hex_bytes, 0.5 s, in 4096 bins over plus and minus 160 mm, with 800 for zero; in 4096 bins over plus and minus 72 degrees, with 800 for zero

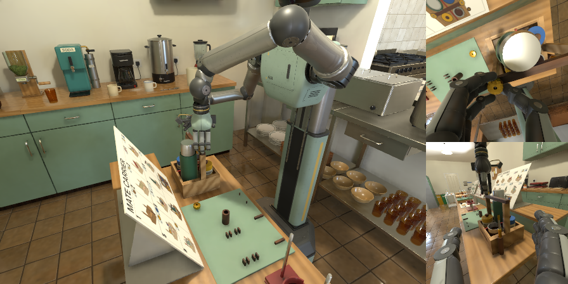R -74 493 1083, -7 3 -100, -100 1 7, 126, tips 0 -75 145, 23 74 147, 0 74 147, -23 74 147. L -42 449 783, 1 100 0, 0 0 100, 24, tips 0 18 145, 23 -9 144, 0 -23 147, -23 -8 144. Base. Camera 682, 0 48 88, 100 0 0

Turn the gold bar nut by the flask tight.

8008008008008008000008008008008008008008008008008008008007F78057FC800802B18EDD80080E8048007F580D8007EB80D800800800800800800
